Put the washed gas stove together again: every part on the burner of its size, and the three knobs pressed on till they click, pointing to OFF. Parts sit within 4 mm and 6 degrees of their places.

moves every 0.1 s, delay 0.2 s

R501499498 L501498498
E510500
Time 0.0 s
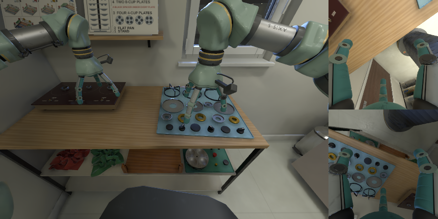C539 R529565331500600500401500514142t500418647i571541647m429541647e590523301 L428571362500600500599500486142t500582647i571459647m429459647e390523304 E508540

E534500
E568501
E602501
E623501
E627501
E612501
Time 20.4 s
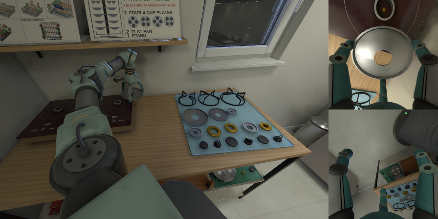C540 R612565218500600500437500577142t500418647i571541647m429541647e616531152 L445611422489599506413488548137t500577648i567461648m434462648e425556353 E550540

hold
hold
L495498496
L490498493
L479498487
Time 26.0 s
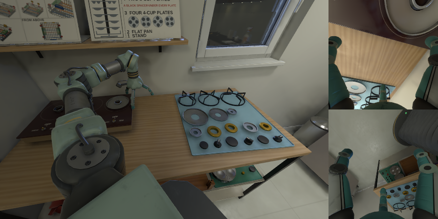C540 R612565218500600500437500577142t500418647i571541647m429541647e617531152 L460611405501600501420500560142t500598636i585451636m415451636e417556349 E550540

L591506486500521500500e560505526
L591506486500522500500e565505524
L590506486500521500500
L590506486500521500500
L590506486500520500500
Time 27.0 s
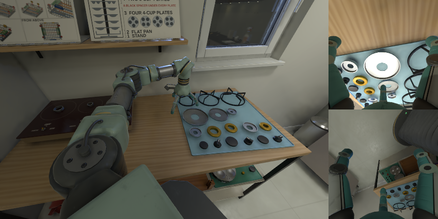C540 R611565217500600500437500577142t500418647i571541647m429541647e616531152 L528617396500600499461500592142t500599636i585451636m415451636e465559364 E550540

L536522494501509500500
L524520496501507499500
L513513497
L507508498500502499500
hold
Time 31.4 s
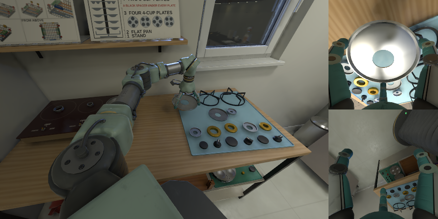C540 R611565217500600500437500577142t500418647i571541647m429541647e616531152 L529614405498600504476496597142t500587643i575457642m425457642e470556364 E550540

L435488536505487502500
L452490526
L469492516
L484494507501498500500
L493496502
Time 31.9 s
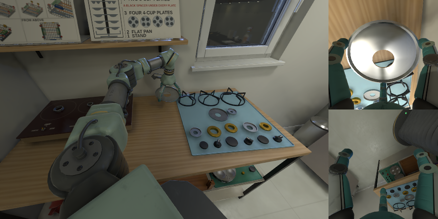C540 R612565217500600500437500577142t500418647i571541647m429541647e616531152 L502610421494599510456488589142t500587643i575457642m425457642e457554363 E550540

hold
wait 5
L501497498
hold
hold
L500498498
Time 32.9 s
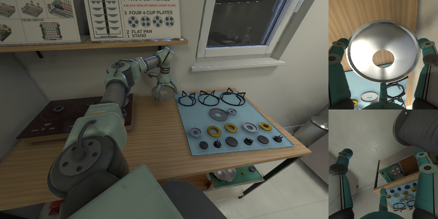C540 R611565217500600500437500577142t500418647i571541647m429541647e616531152 L498609423494599511454487588142t500587643i575457642m425457642e455554363 E550540

hold
hold
B499500501
B493505506
B481512516
B466521528
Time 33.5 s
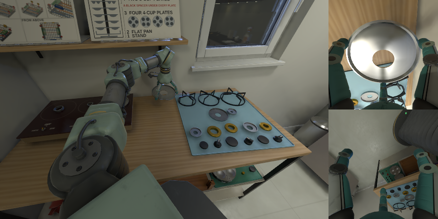C540 R611565217500600500437500577142t500418647i571541647m429541647e616531152 L498609423494599511454487588142t500587643i575457643m425457642e455554363 E550540

Lt499479506i472516508m530519508 B455526538
B449530542
B449530542
B455527537
B466520528
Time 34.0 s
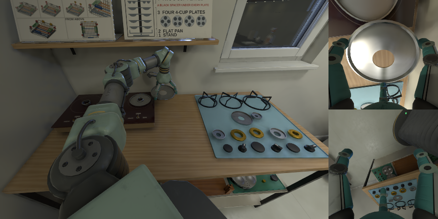C540 R611565217500600500436500577142t500418647i571541647m429541647e618531149 L497609422494599511454488588142t500587643i575457643m425457642e459554363 E550540

B481512517
B491507509
B490511512
B480522522
B469534535
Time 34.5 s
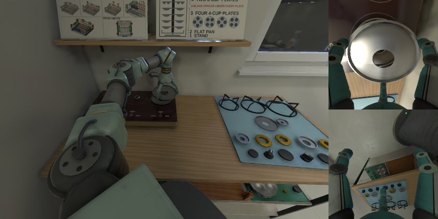C540 R613565217500600500437500577142t500418647i571541647m429541647e617531151 L500609423494599511455487588142t500587643i575457643m425457642e457554364 E551540

B461542542
B458545545
B460542541
B468534534
L511496496 B479522522
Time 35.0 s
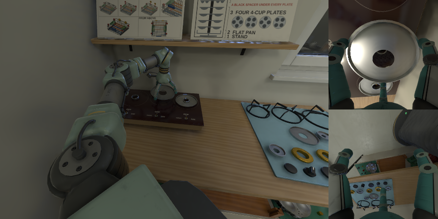C540 R611564217501600500436501577142t500418647i571541647m429541647e620531148 L497610423495599511454488588142t500587643i575457643m425457642e460554362 E550540

hold
hold
hold
hold
hold
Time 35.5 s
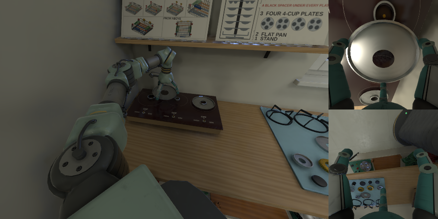C540 R613566217499600500437500577142t500418647i571541647m429541647e616532151 L500609423494599511455487588142t500587643i575457643m425457642e456553363 E551540

hold
hold
hold
hold
hold
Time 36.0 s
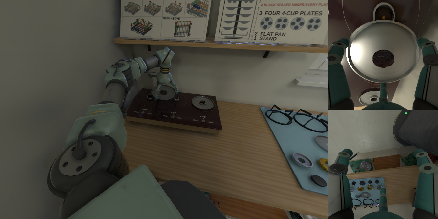C540 R612565217500600500437500577142t500418647i571541647m429541647e617531151 L498609423494599511454488588142t500587643i575457643m425457642e455554363 E550540

hold
hold
hold
Lt499479506m531519508
Lt499479506i473516508
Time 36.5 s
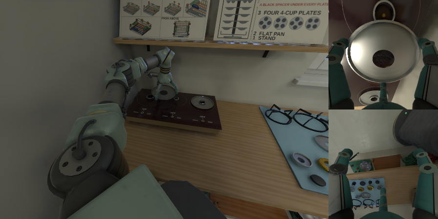C540 R611565217500600500437500577142t500418647i571541647m429541647e616531152 L498609423494599511454487588142t500587643i575457643m425457642e455554363 E550540

Lt499479506
Lt499479506
Lt499479506
L497499499t499479506
L493500499t499479506
L485502500t499479506
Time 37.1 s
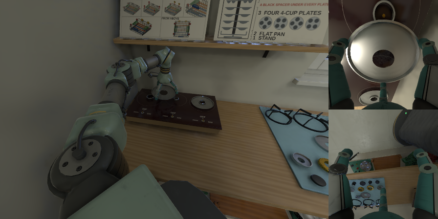C540 R612565217500600500437500577142t500418647i571541647m429541647e616531152 L498609423494599511454487588142t500587643i575457643m425457642e455554363 E550540

L475503501t499479506
L465505501t499479506
L458507502t499479506
L456510502t499479506
L457512502t499479506
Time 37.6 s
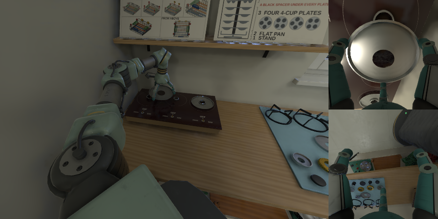C540 R611565217500600500437500577142t500418647i571541647m429541647e616531152 L492610424494599511455487588142t500587643i575457643m425457642e450554362 E550540

L462511502t499479506
L470509501t499479506
L480506500t499479506
L489505499t499479506
L495504499t499479506
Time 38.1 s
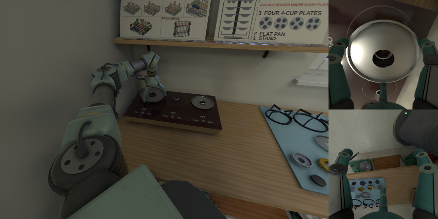C540 R612565217500600500437500577142t500418647i571541647m429541647e616531152 L477615425494599511454488588142t500587643i575457643m425457642e441556360 E550540

L498504499t499479506
L499504499t499478506
L499503501t498478506
L498501502t498479506
L498500503t498479506
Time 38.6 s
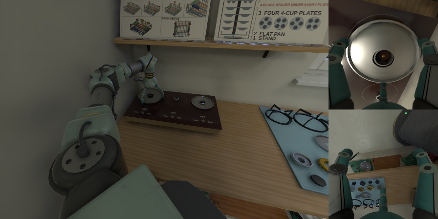C540 R612565218500600500437500577142t500418647i571541647m429541647e616531152 L475618425494599511454488588142t500587643i575457643m425457642e439557359 E550540

L498501502499500499500t498479506
L498503501496500497500t498479506
L498505500493500496500t498479506m530520508
L499506500491500495500t499479506
L500505499491500495500t499479506
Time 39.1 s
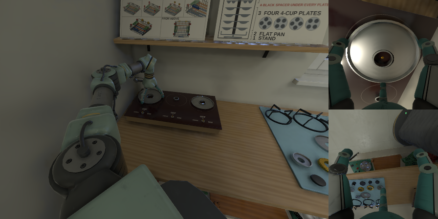C540 R612565218500600500437500577142t500418647i571541647m429541647e616531152 L474619426495599510454489588142t500587643i576457642m425456642e440558360 E550540

L500503499t499479506
Lt499479506i472515508
Lt499479506
Lt499479506
Lt499479506
